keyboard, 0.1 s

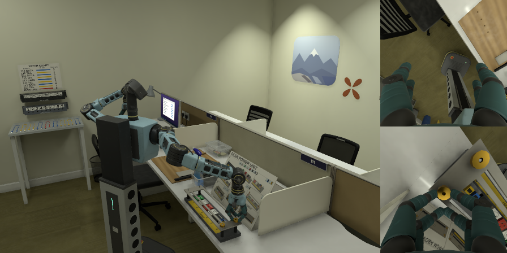R 213 831 1217, 0 100 0, -95 0 33, 18, tips 18 -16 131, 19 18 130, -19 6 127, -19 -6 127. L -469 545 2044, 0 100 1, 97 1 -25, 112, tips 19 66 131, 19 -66 131, -19 -66 131, -19 66 131. Base. Camera 1672, -1 28 96, 100 2 0

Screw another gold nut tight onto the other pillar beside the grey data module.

R> d1 s1 e2 x15
